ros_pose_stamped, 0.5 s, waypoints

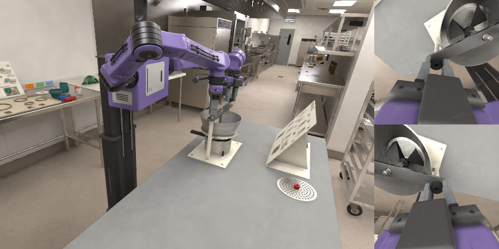R 456 -81 257, 0 0 -100, 32 -95 0, 30. L 494 166 257, 0 0 -100, -73 -69 0, 31. Base. Camera 642 -986 567, -29 88 -38, 94 34 6
right_pose: {position: {x: 0.4564, y: -0.0810, z: 0.2569}, orientation: {x: -0.987, y: -0.160, z: 0.000, w: 0.001}}
right_gripper: {position: 0.0305}
left_pose: {position: {x: 0.4936, y: 0.1662, z: 0.2572}, orientation: {x: -0.919, y: 0.395, z: 0.002, w: 0.002}}
left_gripper: {position: 0.0313}
base: {forward: 0.0000, left: 0.0000, turn_left: 0.000}

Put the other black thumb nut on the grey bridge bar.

right_pose: {position: {x: 0.4564, y: -0.0810, z: 0.2469}, orientation: {x: -0.987, y: -0.158, z: 0.001, w: 0.000}}
right_gripper: {position: 0.0201}
left_pose: {position: {x: 0.4936, y: 0.1662, z: 0.2432}, orientation: {x: -0.919, y: 0.395, z: 0.001, w: 0.001}}
left_gripper: {position: 0.0213}
base: {forward: 0.0001, left: 0.0000, turn_left: -0.001}
